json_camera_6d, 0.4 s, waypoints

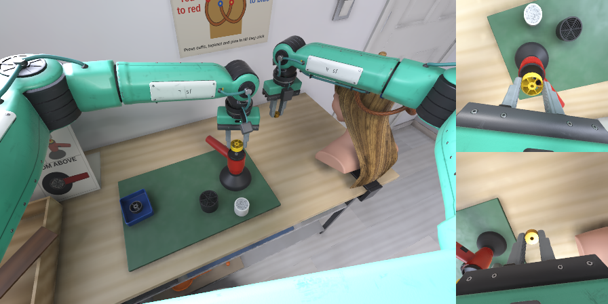R 171 -140 741, 0 65 76, 95 -23 19, 23. L 27 -28 639, 0 65 76, -100 -2 1, 38. Base. Head -9 49. Camera 669, 0 -65 -76
{"right": {"position": [0.171, -0.140, 0.741], "rotation": [-0.299, -0.722, 0.624, 0.954, -0.227, 0.194], "gripper": 0.023}, "left": {"position": [0.027, -0.028, 0.639], "rotation": [-0.020, 0.756, -0.654, -1.000, -0.017, 0.011], "gripper": 0.038}, "base": [0.000, 0.000, 0.000], "head": [-0.151, 0.859]}

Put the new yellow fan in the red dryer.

{"right": {"position": [0.171, -0.140, 0.741], "rotation": [-0.299, -0.722, 0.624, 0.954, -0.227, 0.194], "gripper": 0.017}, "left": {"position": [0.027, -0.021, 0.646], "rotation": [-0.020, 0.756, -0.655, -1.000, -0.017, 0.011], "gripper": 0.032}, "base": [0.000, 0.000, 0.000], "head": [-0.151, 0.859]}
